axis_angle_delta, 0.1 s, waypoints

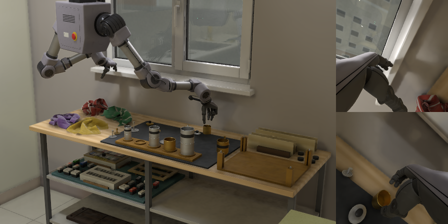R 587 -372 93, 0 0 -100, 94 35 0, 61, tips 15 9 125, 24 84 125, 5 85 125, -11 40 66, -27 38 60. L 380 337 285, 21 55 -81, -94 -10 -31, 96, tips 15 12 123, 26 -105 124, 5 -106 125, -16 -106 122, -40 -102 103. Base. Camera -1422 -2331 970, 63 72 -28, 76 -65 1

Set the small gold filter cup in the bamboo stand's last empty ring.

right position: -0.1 -0.1 -1.6; rotation: -0.87 -0.32 0.37 0.5; gripper: 6.1; thumb: 0.0 0.0 0.0; index: 0.0 0.0 0.0; middle: 0.0 0.1 0.0; ring: 0.0 -0.1 -0.1; little: 0.0 0.0 0.0
left position: 0.0 0.0 0.1
base: 0.0 0.0 0.0
